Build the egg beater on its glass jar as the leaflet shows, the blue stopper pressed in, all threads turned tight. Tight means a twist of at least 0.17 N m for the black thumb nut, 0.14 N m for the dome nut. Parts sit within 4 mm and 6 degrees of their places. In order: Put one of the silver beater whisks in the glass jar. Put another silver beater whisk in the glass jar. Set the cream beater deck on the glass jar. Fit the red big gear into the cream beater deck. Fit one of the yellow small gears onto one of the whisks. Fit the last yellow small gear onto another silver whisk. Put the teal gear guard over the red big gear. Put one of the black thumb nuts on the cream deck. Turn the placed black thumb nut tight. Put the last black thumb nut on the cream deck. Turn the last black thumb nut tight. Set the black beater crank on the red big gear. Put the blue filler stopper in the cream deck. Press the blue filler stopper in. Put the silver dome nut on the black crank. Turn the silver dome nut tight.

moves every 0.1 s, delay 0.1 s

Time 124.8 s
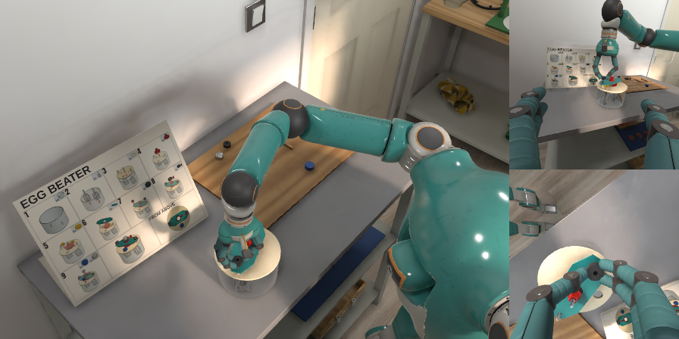C546 R491752420497600500405497470013t500484645i512515646m488514647e521706488 L516742351451508587587500549126t500575645i512426647m488426647e607779301

R500506500
R500505500
R500505500
R500503500
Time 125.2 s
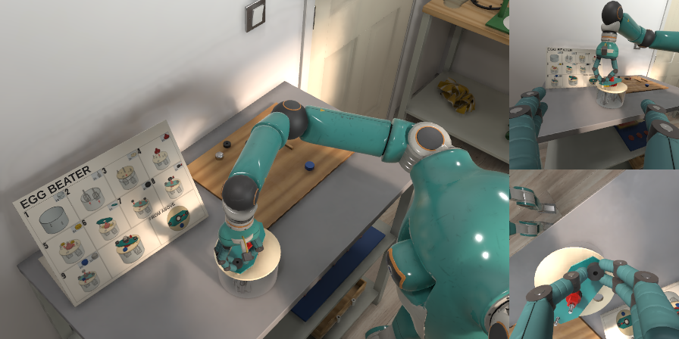C546 R491755420497600500405497470013t500484645i512515646m488514647e521707489 L516742351451508587587500549126t500575645i512426647m488426647e607779301

hold
hold
R500501499501514500500t500518493i500485494m500484494
R500501499500529500500t500515494i500487495m500486494
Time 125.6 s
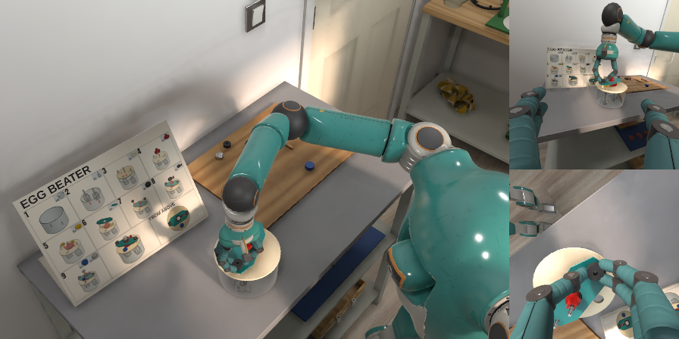C546 R491755420497600500405497470013t500484645i512514646m488514647e521707489 L516742351451508587587500549126t500575645i512426647m488426647e607779301

R500501499500542499500t500514495i500489496m500487495
R500501499499550497500t500513495i500490496m500488495
R500501498498555497500t500512495
R500501498498556498500t500511496i500491497m500489496
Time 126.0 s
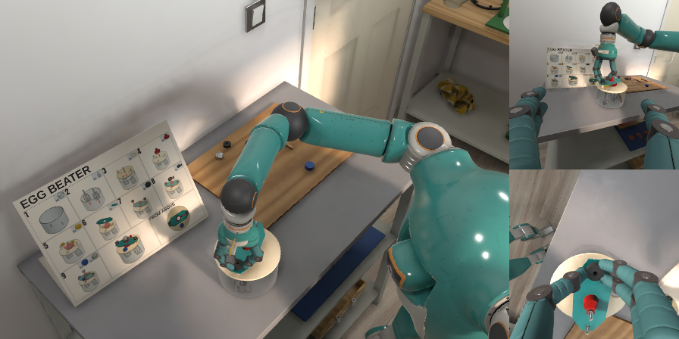C546 R491755420499600502404498527013t500484645i512514646m488514647e520707487 L516742351451508587587500549126t500575645i512426647m488426647e607779301

R499501499499556499500
R499501498500556500500i500492497
R499501498500556500500t500511496m500490496e500495499
R499501498500555500500t500510496
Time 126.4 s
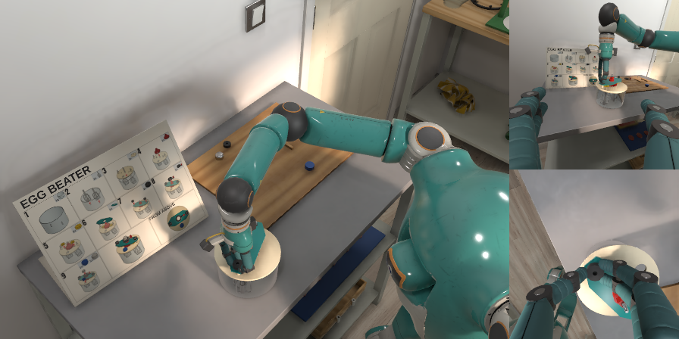C546 R491755419501600500454500589014t500483645i512514646m488514647e520707487 L516742351451508587587500549126t500575645i512426647m488426647e607779301

R498501499500556500500
R498501499500556500500
R498501499499556500500
R498501499499556500500
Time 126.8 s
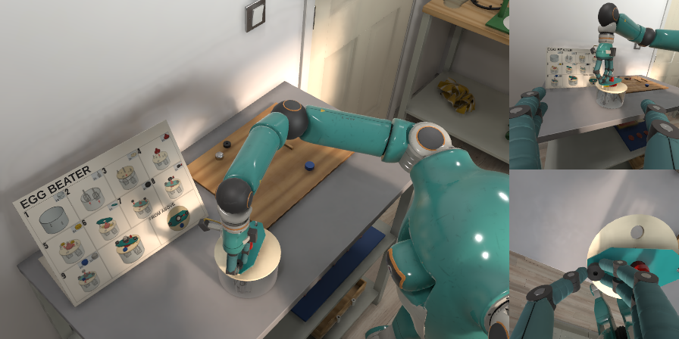C546 R491756419501600501534499594014t500484645i512515646m488515647e521705487 L516742351451508587587500549126t500575645i512426647m488426647e607779301

R498501500500556500500
R498501500500556500500
R498501500500556500500
R498501501500555500500
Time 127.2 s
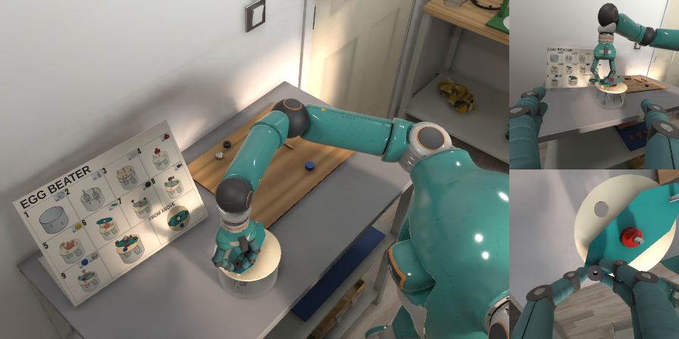C546 R490756419501600500592500539014t500484645i512515646m488515647e521704487 L516742351451508587587500549126t500575645i512426647m488426647e607779301

R499501501500556500500
R499501501500556500500
R499501502500556500500e501493500
R500501502500556500500
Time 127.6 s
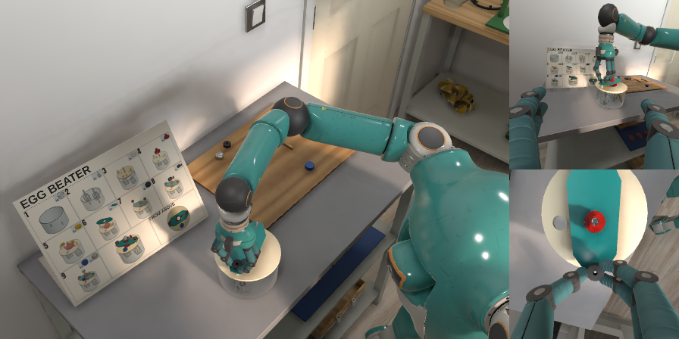C546 R490756420500600500591500459014t500484645i512515646m488514646e521703488 L516742351451508587587500549126t500575645i512426647m488426647e607779301

R500501502500556500500
R501501501500555500500t500508497i500494498m500492497
R501501501501549500500t500509497i500493498m500491497
R501501501501540500500t500510497m500490497
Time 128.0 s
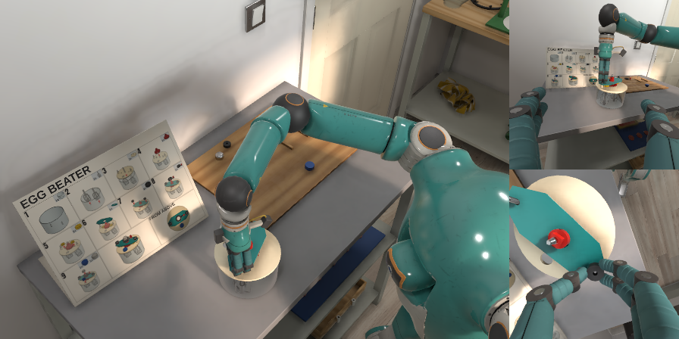C546 R490756420500600500532500405014t500483645i512515646m488514646e522701488 L516742351451508587587500549126t500575645i512426647m488426647e607779301

R501501500500524500500t500510496
hold
hold
hold
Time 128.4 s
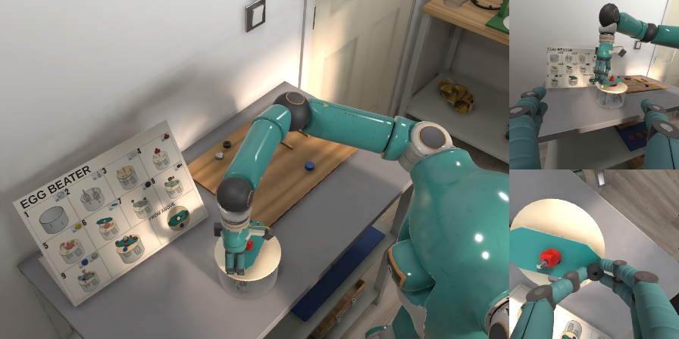C546 R490756420500600501494501400014t500483645i512515646m488514647e522700488 L516742351451508587587500549126t500575645i512426647m488426647e607779301

R501500500500497500500t500505498i500496498m500495498
R500500500500493500500t500500501i500499500m500500501
R500500501500486500500t500499500i500502500m500502500
R499500501500476500500t500497500i500503500m500503500
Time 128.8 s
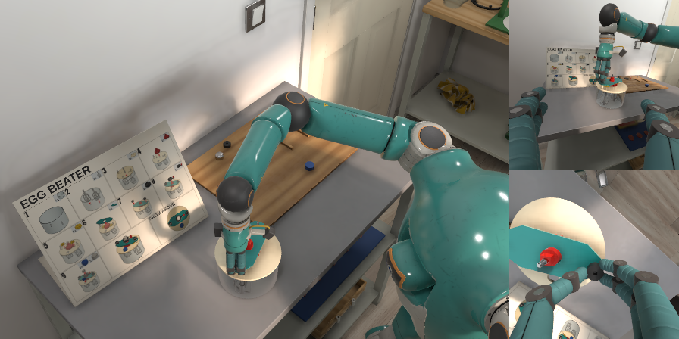C546 R491756420500600500499500400015t500482645i512515646m488514647e522700488 L516742351451508587587500549126t500575645i512426647m488426647e607779301

R499500501500461499500t500496500i500504500m500504500
R498499500500448499500t500494500i500506500m500508500
R498499500500443500500t500496500i500506500m500508500
R499499500500441500500m500507499
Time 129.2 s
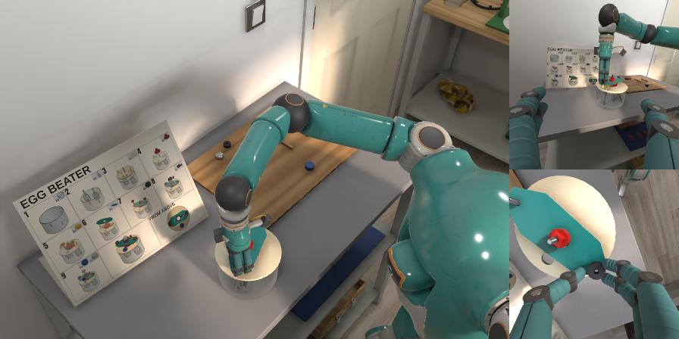C546 R490755421501600500550500414024t500479646i512520647m488519647e521701488 L516742351451508587587500549126t500575645i512426647m488426647e607779301

R499500499500441500500i500501500m500502500
R499501498500441500500
R500500498500441501500
R500499498500441501500m500499500
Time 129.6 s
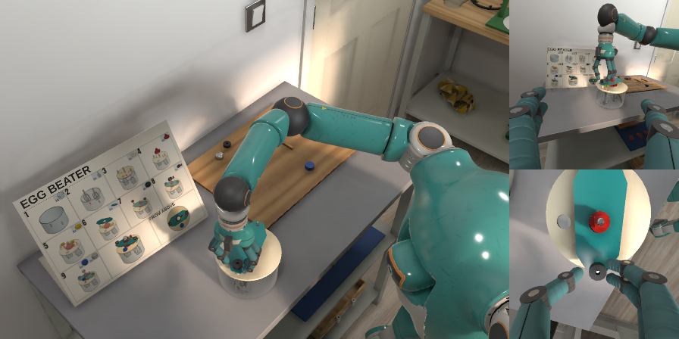C546 R490755420501600501598499483030t500476646i512524647m488524647e521703487 L516742351451508587587500549126t500575645i512426647m488426647e607779301

R501500498500441500500
R501501498500441500500
R501500498500441500500e500500500
R502500499500441500500
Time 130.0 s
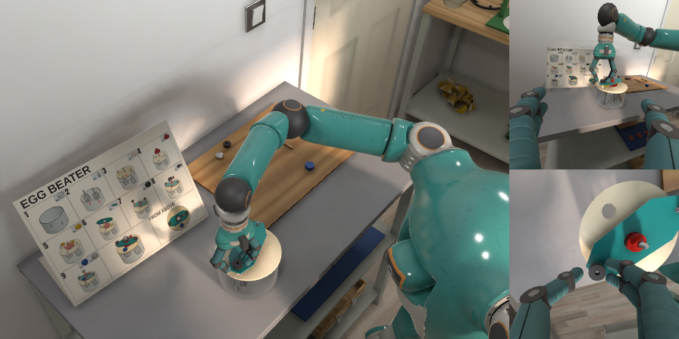C546 R490755419500600500577500564030t500476646i512523647m488524647e521705487 L516742351451508587587500549126t500575645i512426647m488426647e607779301

R502500500500441500500
R502500500500441500500
R502500500500441500500
R502500501500441500500
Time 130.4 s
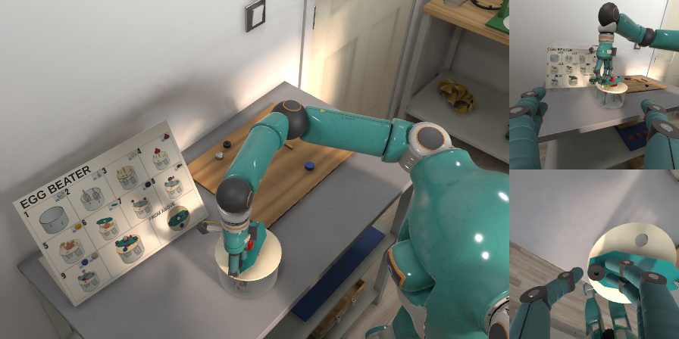C546 R491755419500600500500500600030t500476646i512523647m488524647e521705487 L516742351451508587587500549126t500575645i512426647m488426647e607779301

R501500501500441500500
R501500501500442500500
R501501501500442500500
R501500502500441500500
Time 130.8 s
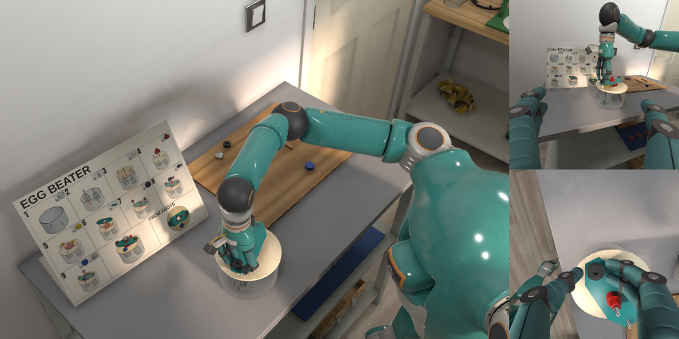C546 R491755419500600500424500565030t500476646i512523647m488524647e520707487 L516742351451508587587500549126t500575645i512426647m488426647e607779301

R500500502500441500500
R499500502500441500500
R499501502500441500500
R499501502500442500500
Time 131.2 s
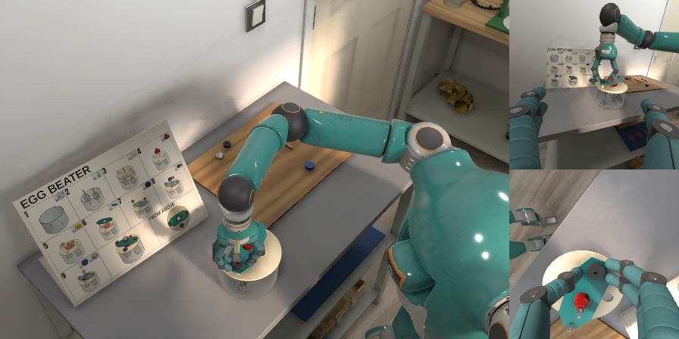C546 R491755420500600500401500484030t500476646i512523647m488524647e520708488 L516742351451508587587500549126t500575645i512426647m488426647e607779301

R499501501500449500500e500499501
R499501501500458500500
R500501500500475500500
R500500500
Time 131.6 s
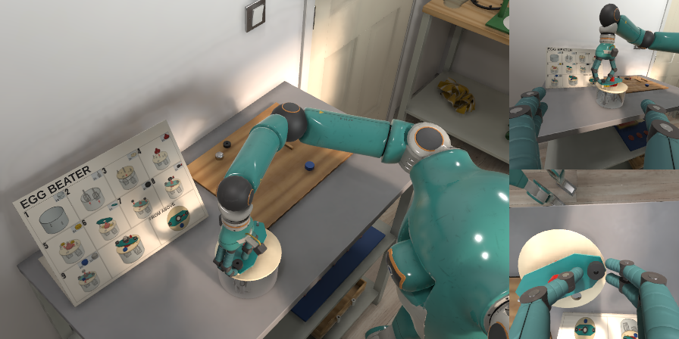C546 R491756421500600500439500421030t500476646i512523647m488524647e520708488 L516742351451508587587500549126t500575645i512426647m488426647e607779301

hold
R500500500500500500500
Rt500505500i500496500m500495500
Ri500495500m500494500
R501500499500502500500t500505500i500495500
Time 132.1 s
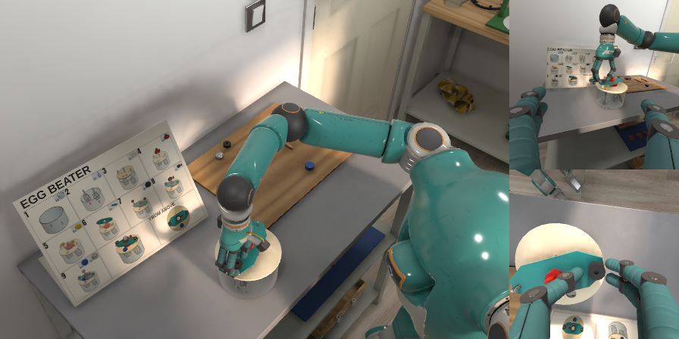C546 R491756421500600500446500416029t500477646i512523647m488523647e520709488 L516742351451508587587500549126t500575645i512426647m488426647e607779301

R501500499500514500500t500505500i500495500m500494500
R501500499500529500500t500505500i500495500m500494500
R501500499500544499500t500505500i500498500m500494500
R501500499500554499500t500502499i500498499m500497499
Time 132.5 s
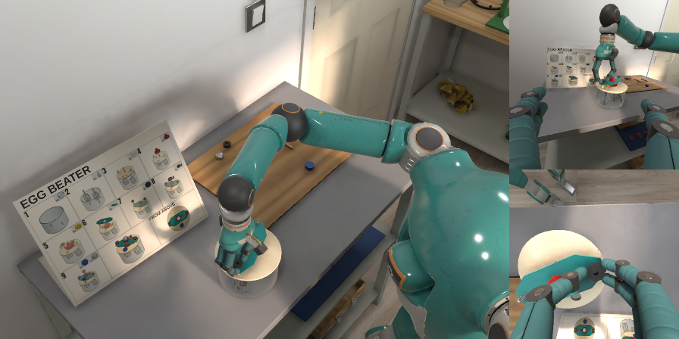C546 R491756420500600500429500429017t500483646i512517647m488517647e520708488 L516742351451508587587500549126t500575645i512426647m488426647e607779301

R501501499500558500500t500506497i500495498m500495497
R501501498500558500500t500508496i500493497m500493496
R501500498500559500500i500494498m500493497
R500500498500559500500i500494498
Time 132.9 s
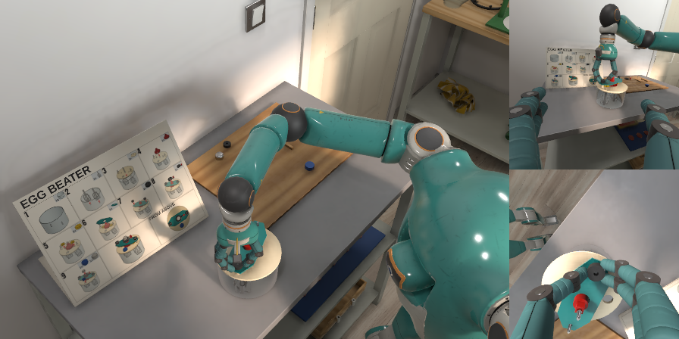C546 R492756420501600500400501504015t500484645i512517647m488516647e520708488 L516742351451508587587500549126t500575645i512426647m488426647e607779301

R499500498500559500500m500493498
R499500498500559500500
R499500498500559500500
R499500499500559500500e501494499
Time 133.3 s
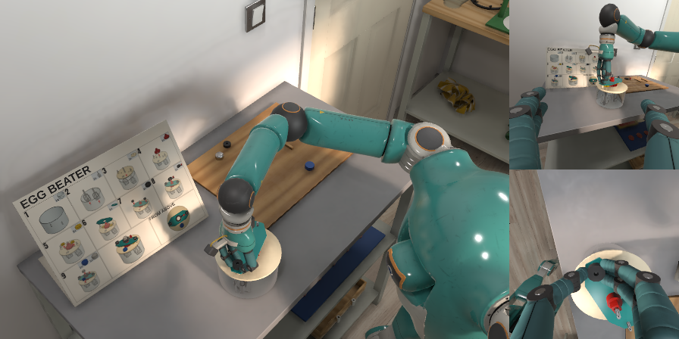C546 R491756419500600500438500579015t500484645i512517646m488516647e520707487 L516742351451508587587500549126t500575645i512426647m488426647e607779301

R498500500500559500500
R498500500500559500500
R498500500500559500500
R498500500500559500500
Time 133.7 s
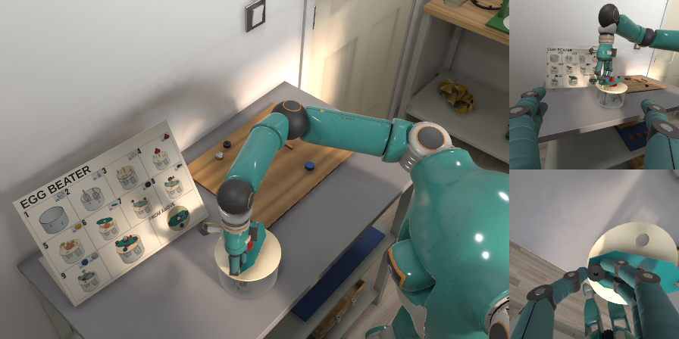C546 R491756419500600500521500598015t500484645i512517646m488516647e521705487 L516742351451508587587500549126t500575645i512426647m488426647e607779301

R498500501500559500500
R499500501500558500500
R499500502500559500500
R499500502500559500500
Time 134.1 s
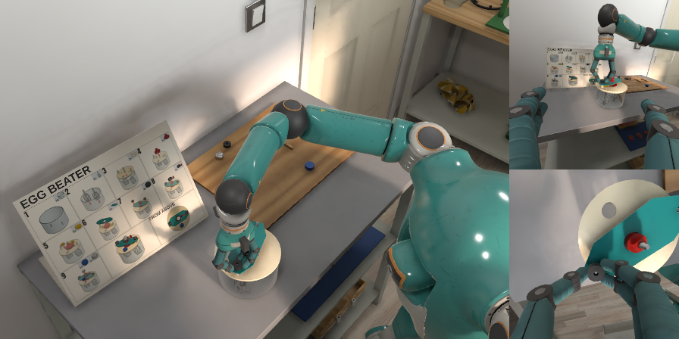C546 R490756419500600501588500548015t500484645i512517646m488516647e521705487 L516742351451508587587500549126t500575645i512426647m488426647e607779301

R500500502500559500500
R500500502500559500500
R501500502500558500500
R501500502500559500500e501493501
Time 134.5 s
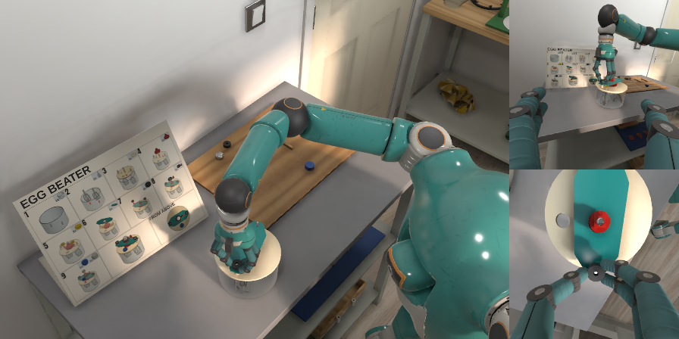C546 R490756420500600501593500464015t500484645i512516646m488516647e521704487 L516742351451508587587500549126t500575645i512426647m488426647e607779301

R501500501500559500500
R502500501500558500500
R502500501500552500500
R501500500500543500500
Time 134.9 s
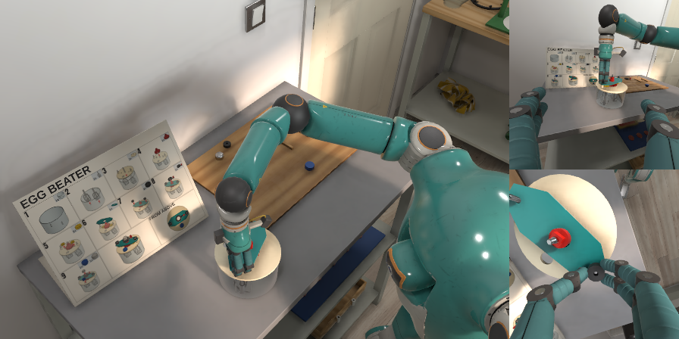C546 R490756421500600501534500406015t500484645i512516646m488516647e521701488 L516742351451508587587500549126t500575645i512426647m488426647e607779301

R501500500500525500500
R500500500500509500500
R500500500
hold
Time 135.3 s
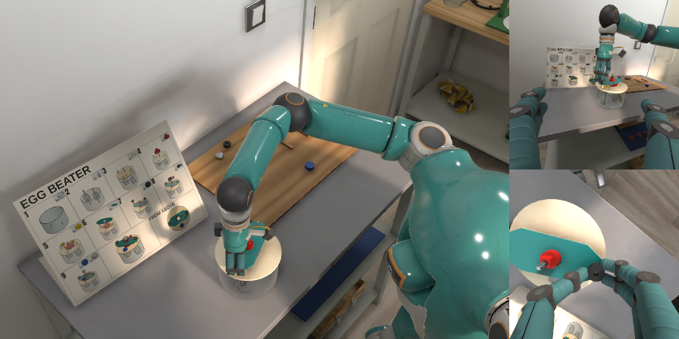C546 R491756421500600501493501400015t500484645i512516646m488516647e522701488 L516742351451508587587500549126t500575645i512426647m488426647e607779301

Rt500506499i500496499m500495499
R500499500500497500500t500502500i500498500m500498500
R500499500500494500500t500499500i500501500m500501500
R500499500500486500500t500498500i500502500m500502500
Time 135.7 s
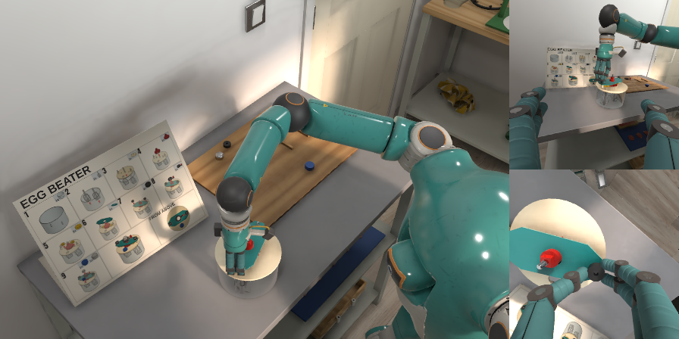C546 R491756421501600501496501400016t500484646i512517647m488516647e522700488 L516742351451508587587500549126t500575645i512426647m488426647e607779301

R499498500500476500500t500497499i500503499m500503499
R499498500500461500500t500496499i500504499m500504499
R499499500500448500500t500494500i500505500m500506500
R498500500500442500500i500503500m500504500
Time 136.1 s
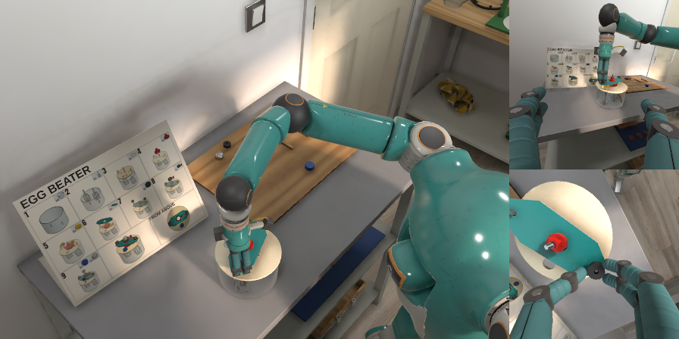C546 R490755421500600501540500408023t500480645i512520646m488520646e521701488 L516742351451508587587500549126t500575645i512426647m488426647e607779301

R498500499500441500500
R499500499500441500500
R500500498500441500500
R500500498500441500500
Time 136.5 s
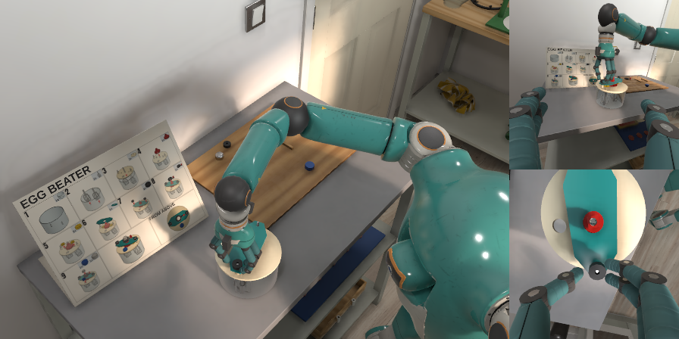C546 R490755420500600500596500471029t500476645i512523646m488523647e521703488 L516742351451508587587500549126t500575645i512426647m488426647e607779301

R500500498500441500500
R501500498500441500500
R501500498500441500500
R501500499500441500500
